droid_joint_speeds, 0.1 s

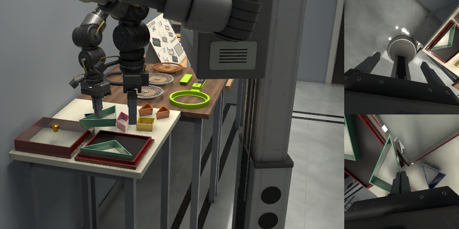R joints 79 51 -124 102 -50 -9 -88, 401 -378 89, -8 6 -100, 72 -69 -10, 2. L joints 104 -1 -112 141 -65 -7 -133, 291 77 285, 0 0 -100, 0 -100 0, 110. Torso joints 884. Camera 327 1362 821, -10 -91 -39, -99 10 2

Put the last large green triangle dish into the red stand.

[-0.04, -0.72, 0.06, -0.15, -0.21, 0.01, -0.23, 1.00, -0.02, -0.01, -0.01, 0.01, 0.00, -0.03, 0.01, 0.00, 0.008]
